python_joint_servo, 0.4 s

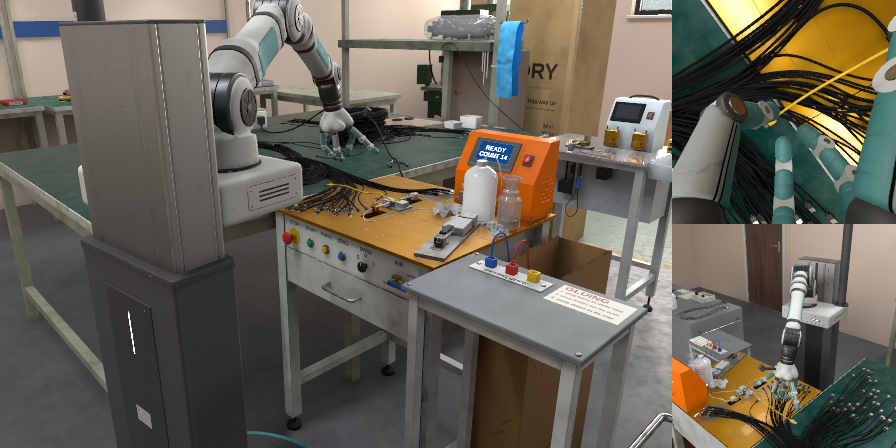R joints -26 58 59 -10 51 -141, 751 296 894, 23 -3 -97, -96 13 -24, 26, tips 0 -21 146, 113 -37 129, 12 17 146, -12 17 146, -113 -37 129. Torso joints 674. Base. Camera -571 -832 1277, 71 62 -33, 66 -75 -1
arm.servo_j([-0.447, 1.020, 1.031, -0.167, 0.894, -2.469])
arm.gripper.move(0.026)
arm.move_thumb(0.000, -0.021, 0.146)
arm.move_index(0.113, -0.037, 0.129)
arm.move_middle(0.012, 0.017, 0.146)
arm.move_ring(-0.012, 0.017, 0.146)
arm.move_little(-0.113, -0.037, 0.129)
torso.move(0.674)
base.move(0.000, 0.000, 0.000)

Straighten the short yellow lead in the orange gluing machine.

arm.servo_j([-0.422, 1.014, 1.056, -0.137, 0.895, -2.517])
arm.gripper.move(0.018)
arm.move_thumb(0.000, -0.017, 0.146)
arm.move_middle(0.010, 0.014, 0.146)
arm.move_ring(-0.009, 0.013, 0.146)
